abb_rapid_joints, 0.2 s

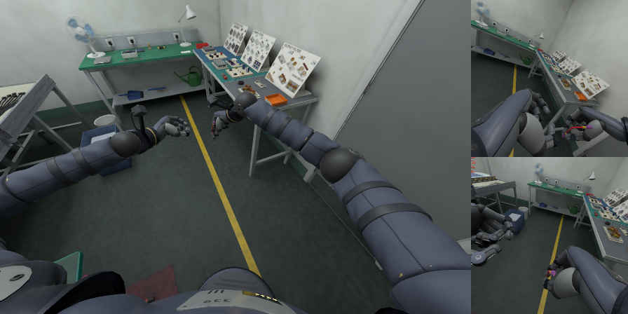R joints 72 3 -69 65 65 -58 41, 621 147 312, -21 37 -90, 91 42 -4, 0, tips 14 39 124, 17 55 125, 7 45 63, -10 43 56, -22 42 51. L joints 45 71 -55 118 28 -28 124, 585 228 371, 43 -79 -44, -88 -48 0, 8, tips 18 -30 107, 18 -63 108, 6 -44 74, -9 -40 66, -21 -39 60. Torso joints 760. Base. Head 6 49. Camera 128 8 744, 66 7 -75, 10 -100 0
T_ROB_R: MoveAbsJ [72.4,3.4,-68.7,65.1,64.7,-58.3,40.5], vmax, fine, tool0;
T_ROB_R: g_MoveTo 0.0;
T_ROB_R: Set_thumb [14.5,38.8,124.0];
T_ROB_R: Set_index [16.7,54.8,124.9];
T_ROB_R: Set_middle [6.6,45.2,62.8];
T_ROB_R: Set_ring [-10.0,43.0,55.8];
T_ROB_R: Set_little [-21.8,41.7,51.1];
T_ROB_L: MoveAbsJ [44.6,71.0,-55.1,117.6,28.0,-28.0,123.8], vmax, fine, tool0;
T_ROB_L: g_MoveTo 8.5;
T_ROB_L: Set_thumb [17.6,-30.0,106.8];
T_ROB_L: Set_index [17.9,-63.2,108.3];
T_ROB_L: Set_middle [5.9,-43.6,73.7];
T_ROB_L: Set_ring [-9.5,-40.5,65.5];
T_ROB_L: Set_little [-21.5,-39.4,59.6];
Set_torso [760.1];
Set_base [0.0,0.0,0.0];
Set_head [5.7,48.6];

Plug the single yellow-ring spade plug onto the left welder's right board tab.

T_ROB_R: MoveAbsJ [72.4,3.4,-68.7,65.1,64.6,-58.3,40.6], vmax, fine, tool0;
T_ROB_R: Set_thumb [15.6,48.9,120.8];
T_ROB_R: Set_index [18.2,46.1,121.4];
T_ROB_R: Set_middle [6.6,45.2,62.7];
T_ROB_R: Set_ring [-10.1,43.3,55.6];
T_ROB_R: Set_little [-21.2,40.8,51.8];
T_ROB_L: g_MoveTo 9.1;
T_ROB_L: Set_thumb [17.6,-29.9,106.8];
T_ROB_L: Set_index [17.9,-63.1,108.2];
T_ROB_L: Set_middle [5.8,-43.7,73.9];
T_ROB_L: Set_ring [-9.5,-39.9,65.3];
T_ROB_L: Set_little [-21.4,-39.4,59.7];
Set_base [4.7,0.0,0.3];
